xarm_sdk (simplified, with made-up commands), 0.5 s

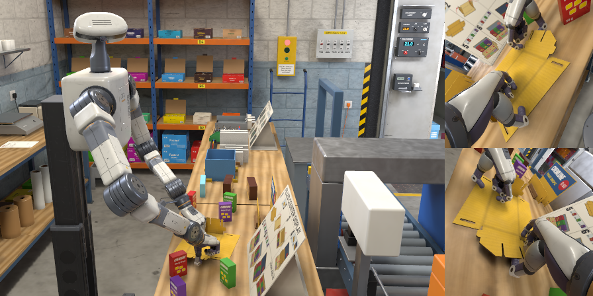R 429 -152 9, 6 9 -99, 56 82 11, 33, tips 15 14 109, 15 80 110, 6 44 74, -10 40 66, -21 39 60. L 373 17 -1, 1 -1 -100, -82 57 -1, 27, tips 16 -18 106, 16 -76 107, 6 -44 75, -10 -40 66, -22 -39 59. Base. Camera 500 -1611 890, -1 96 -29, 100 1 1
right.set_servo_cartesian([429.4, -152.5, 9.3, 173.8, 0.1, 146.0])
right.set_gripper_position(291)
right.move_thumb(15.4, 14.1, 108.8)
right.move_index(15.3, 80.2, 110.0)
right.move_middle(6.2, 43.7, 74.4)
right.move_ring(-9.9, 40.0, 66.2)
right.move_little(-21.5, 39.1, 59.7)
left.set_servo_cartesian([373.2, 17.0, -1.4, -179.5, -0.1, -124.8])
left.set_gripper_position(237)
left.move_thumb(16.1, -18.1, 106.4)
left.move_index(16.2, -75.9, 107.2)
left.move_middle(6.0, -43.7, 74.6)
left.move_ring(-9.9, -40.2, 65.7)
left.move_little(-21.5, -39.1, 59.3)
base.move(0.0, 0.0, 0.0)

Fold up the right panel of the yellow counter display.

right.set_servo_cartesian([434.8, -117.0, 47.6, 173.9, 0.1, 146.2])
right.set_gripper_position(292)
right.move_thumb(15.7, 14.4, 108.9)
right.move_index(15.2, 80.8, 109.9)
right.move_middle(6.5, 43.7, 74.7)
right.move_ring(-10.3, 40.1, 66.5)
right.move_little(-21.9, 39.1, 59.6)
left.set_servo_cartesian([373.0, 18.5, -11.5, -180.2, 0.1, -124.7])
left.set_gripper_position(287)
left.move_thumb(18.0, -17.0, 106.4)
left.move_index(14.2, -83.9, 111.2)
left.move_middle(6.0, -43.7, 74.1)
left.move_ring(-9.8, -40.4, 66.2)
left.move_little(-21.4, -39.2, 59.8)
base.move(0.0, 0.2, 0.0)
